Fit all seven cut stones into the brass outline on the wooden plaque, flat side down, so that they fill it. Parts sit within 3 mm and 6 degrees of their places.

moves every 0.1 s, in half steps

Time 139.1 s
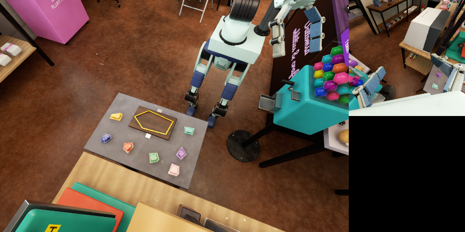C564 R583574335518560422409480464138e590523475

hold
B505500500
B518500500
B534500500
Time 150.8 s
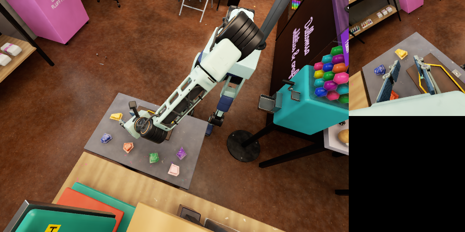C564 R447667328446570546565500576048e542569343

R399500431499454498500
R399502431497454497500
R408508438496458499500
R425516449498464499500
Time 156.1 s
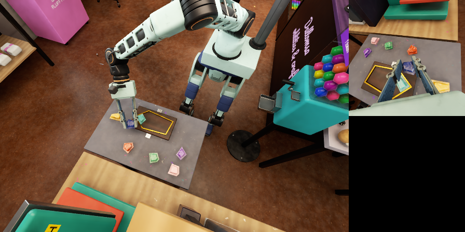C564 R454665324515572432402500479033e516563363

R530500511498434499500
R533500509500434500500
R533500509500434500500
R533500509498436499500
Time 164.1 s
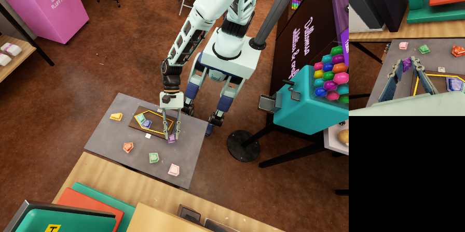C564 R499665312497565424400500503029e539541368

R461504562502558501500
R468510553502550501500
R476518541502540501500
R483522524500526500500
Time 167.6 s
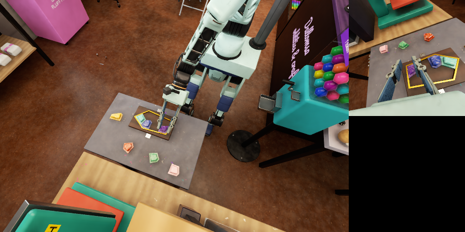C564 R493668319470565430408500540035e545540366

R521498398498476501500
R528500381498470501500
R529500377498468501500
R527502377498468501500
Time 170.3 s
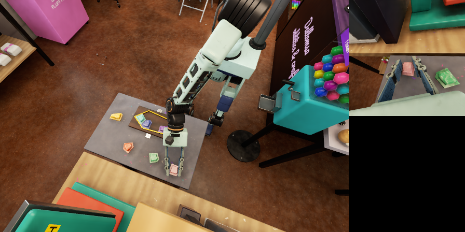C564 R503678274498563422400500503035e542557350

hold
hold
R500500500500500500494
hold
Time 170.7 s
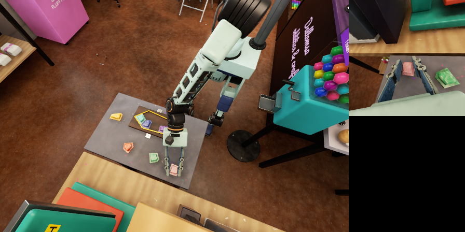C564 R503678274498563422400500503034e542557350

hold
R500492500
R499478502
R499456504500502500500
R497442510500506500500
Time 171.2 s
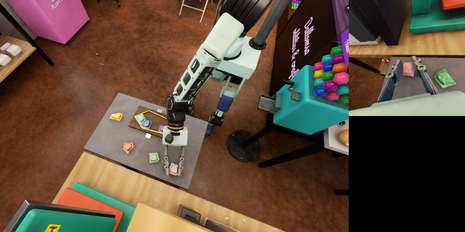C564 R503673275497563422400500504034e543554353

R492450529500520500500
R484468547500536500500
R476486568500550500500
R472496582500560500500
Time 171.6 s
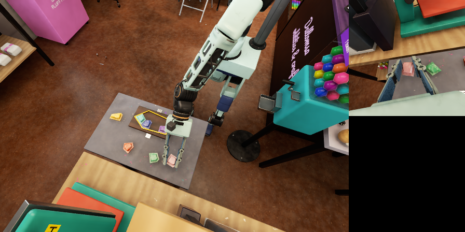C564 R499665284479563425404500528034e551544358

R468500589502566501500
R468502589502566501500e596502484
R466502588502566501500
R467500586501566502500e609526475
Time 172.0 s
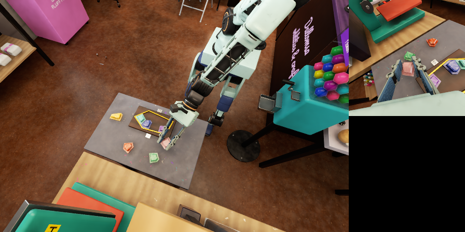C564 R493665303447564444428501569034e569544356

R464500588501568502500e618542472
R465498586501568502500
R467498586501568502500
R468502582499566502500
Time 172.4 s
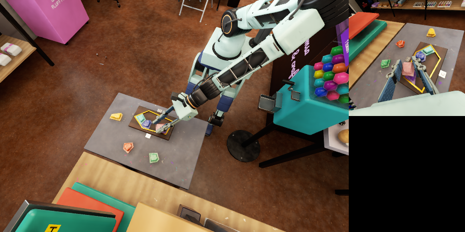C564 R485665323427564477470500595034e592553351

R471508571499558504500
R475516557501548502500
R483520539501532502500
R491522518499516502500
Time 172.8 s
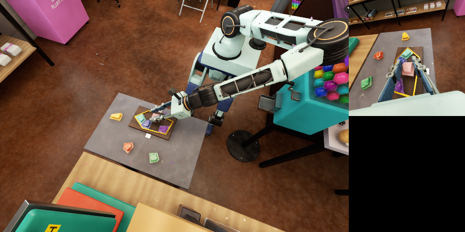C564 R480669336423563504505500600034e606575344

R496518507
R499510502
R499504502
hold
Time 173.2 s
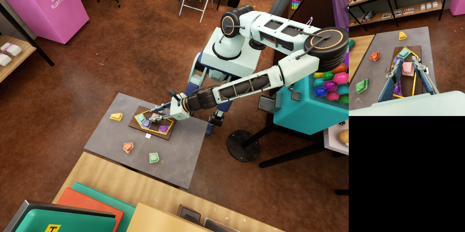C564 R480671337423563506508501600034e606578342

R500500500
hold
hold
R502506499500502500500
R503512497
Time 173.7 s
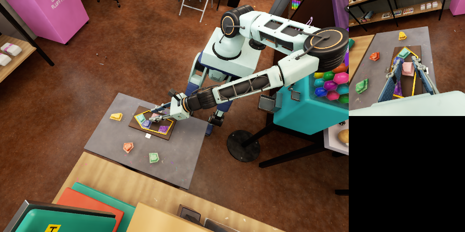C564 R480672337423563506508501600034e606579342

R503514497
R500512500
R498508501
R497506503
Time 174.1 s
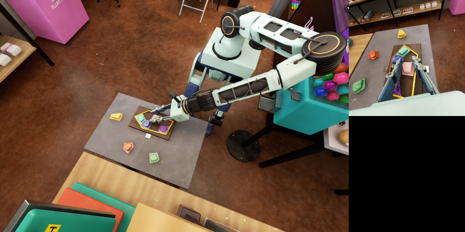C564 R480675336423563506508500600034e606581341

R497504503
R499504502
R500504500
hold
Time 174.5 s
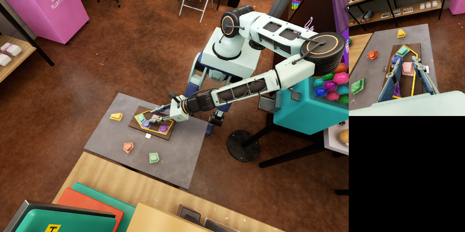C564 R480675337423563506508501600034e605581341

hold
R500502500500500500510
R500502500500500500506
hold
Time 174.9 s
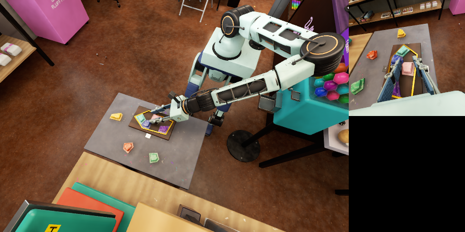C564 R480676337423563506508501600042e605581341

hold
hold
hold
R500492500
R500484500
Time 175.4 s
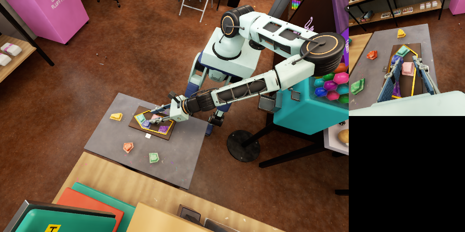C564 R480675337423563506508501600040e605580341

R501472498500498500500
R500462492500494500514
R501470475500484500500
R503486455500472500500
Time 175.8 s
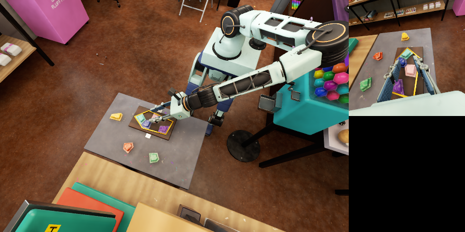C564 R480669334423563501502501600048e604573344

R501496432502456501500
R502500413502444501500e394406521
R503500403500440500500
R504500399499438498500
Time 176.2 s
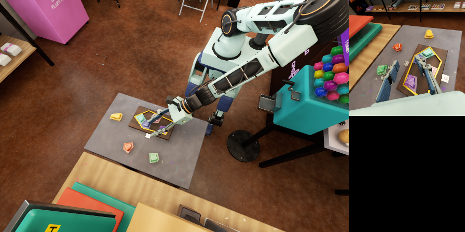C564 R480668317427563474466499594054e586556347

R507500398499438498500
R504500401498438499500
R503508416499446498500
R502516434499456498500
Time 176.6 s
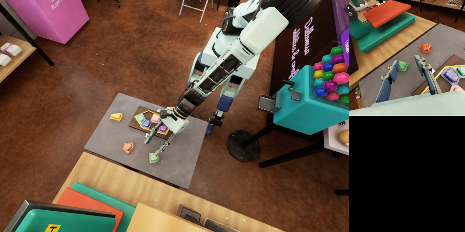C564 R481669296445563446429499571054e563550351

R501520459499472498500
R502522480499486498500
R502516494
R500508500
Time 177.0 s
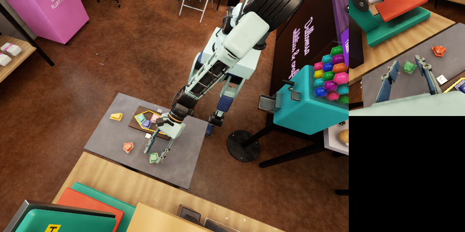C564 R481672290453563438421500561054e556553350

hold
hold
hold
hold
R500506500
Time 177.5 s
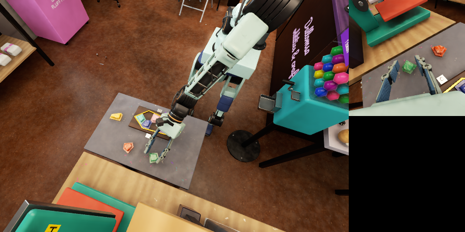C564 R481673291453563438421500561054e556553350

R500514500
R500520500e490514491
R500522500500500500493
R500518500
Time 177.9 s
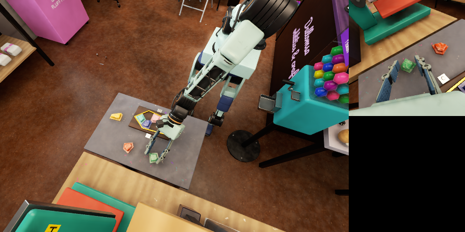C564 R481677290453563438421500561049e554555348

R500512500
R500506500
hold
hold
R500500500500500500487
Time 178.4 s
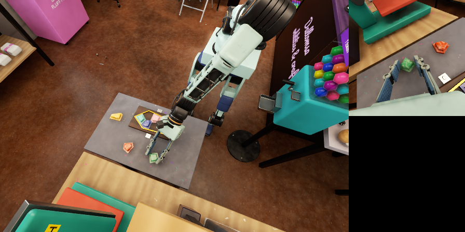C564 R481678290453563438421500561047e554557347

hold
hold
hold
hold
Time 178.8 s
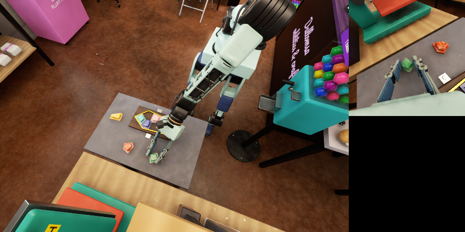C564 R481678290453563438421500561039e554557347

R500500500500500500494
hold
hold
R500490500
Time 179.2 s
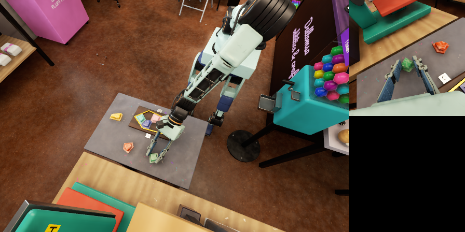C564 R481678290453563438421500561039e554557347

R500478500
R501456504500496500500
R500442508500492500500
R497450524500478500500
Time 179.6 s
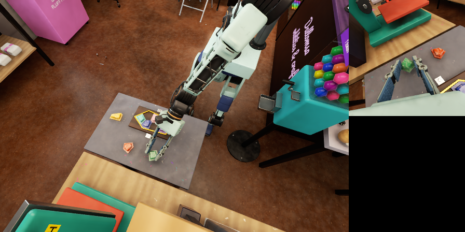C564 R481668292456563436418500557039e554550352

R496468543500462500500
R494486557500448500500
R493496567501438498500
R497500570499434498500
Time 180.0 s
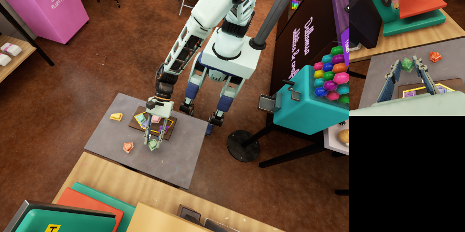C564 R480665304483563424402499521039e538545364

R495502576499432498500
R495504576501432498500
R494504573501434498500
R493510567501440498500
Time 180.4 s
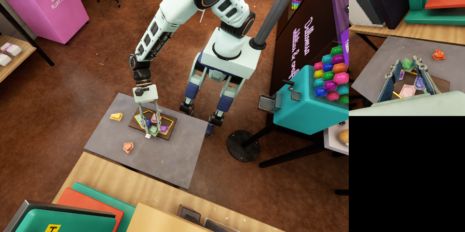C564 R478665320521563426404499472039e520551370

R497518555500450500500
R498524537500466500500
R499524518500482500500
R500518506
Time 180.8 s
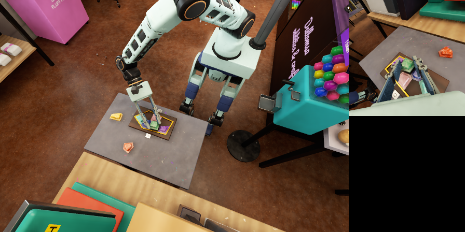C564 R478670327537563432413499451039e511560371

R501510502
R500504500
hold
hold
R500500500
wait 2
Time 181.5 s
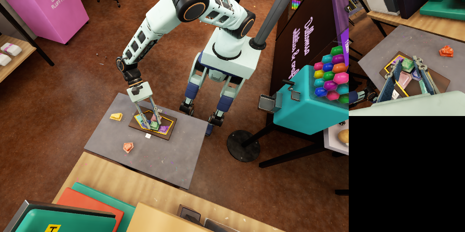C564 R478671327537564432412499452039e510561371

R500506500
R500510500499500498500
R500510500
R500506500500502500500
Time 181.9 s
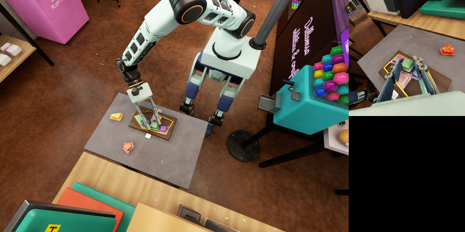C564 R478673327537563432412500452039e509562371

hold
hold
hold
R500502500
R500504500
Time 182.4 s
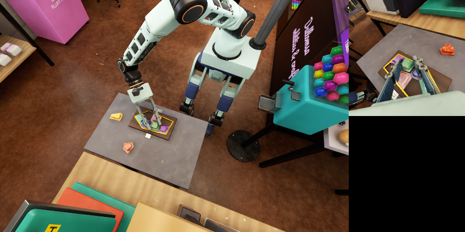C564 R478674327537563432412500452039e509562371

R500506500
R500508500
R500508500
R500508500
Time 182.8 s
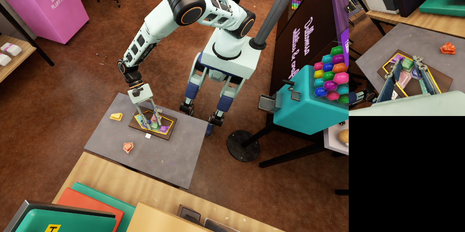C564 R478675327537563432412500452039e508563370

R500504500
hold
hold
R500500500500500500510
R500500500500500500504
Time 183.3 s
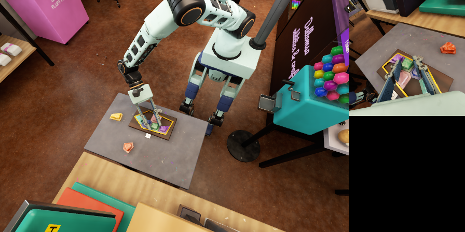C564 R478675327537563432412500452041e508564370

hold
hold
hold
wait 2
R500492500
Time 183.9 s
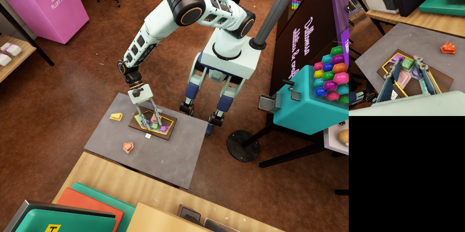C564 R478675327537563432412500452043e508564370

R500482500
R497468497500502500500
R487462488500502500507
R465470469500504500500
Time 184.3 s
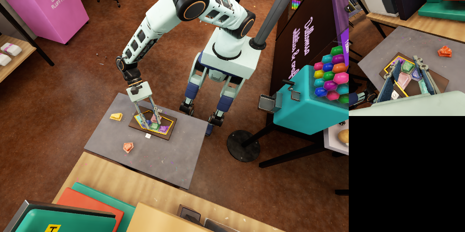C564 R477669326536563431412499453045e511560371

R442488450500508500500
R421500434498512499500
R408502423498514499500
R411508426498514499500
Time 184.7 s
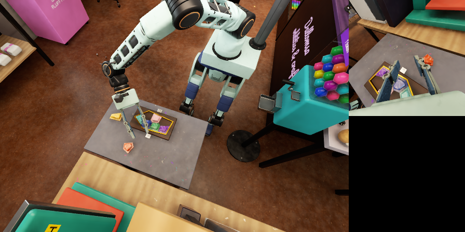C564 R461668313532563429409500460050e506568369

R423514434498514501500
R450520458498510501500
R473522478498506501500
R488518492
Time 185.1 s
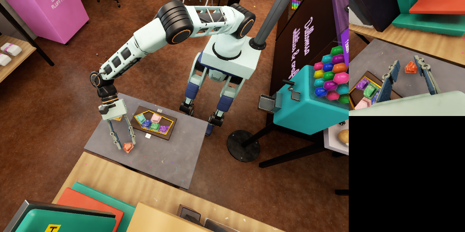C564 R450671303528562427406500465050e502579368

R496510499
R500504500
hold
R500500500
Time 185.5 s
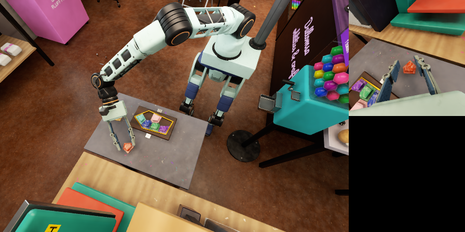C564 R449673302527562426406500466050e501579368

hold
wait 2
R500506500
R498514499
R498522499
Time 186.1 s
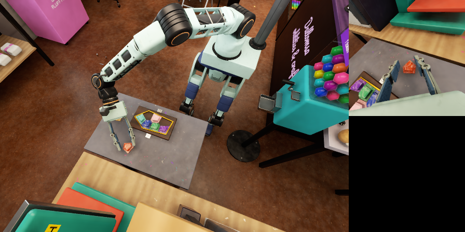C564 R449674302527562426406499466050e501580368

R500522500500502500493
R500518500
R500512500
hold
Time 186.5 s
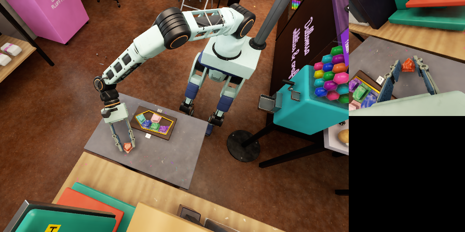C564 R449678302526562426406500467043e500583368

hold
R500500500500500500487
hold
hold
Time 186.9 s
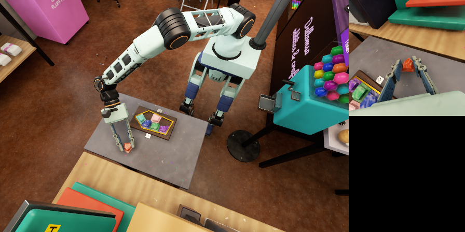C564 R449678302526562426406499467035e500583368

hold
hold
R500500500500500500494
hold
hold
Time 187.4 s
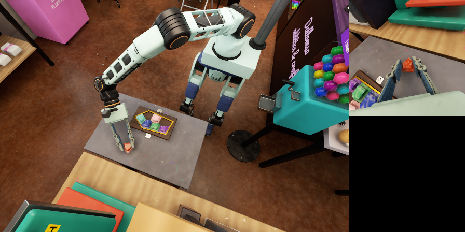C564 R449678302526562426406499467035e500583368

R500492500
R500480500
R502458501500502500500
R503444503500504500500
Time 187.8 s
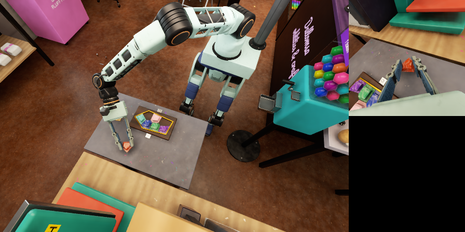C564 R449672302525562425405499468035e501579368

R507448512500516500500
R512464522500530500500e544426498
R520480531500544500500
R527494537501554498500
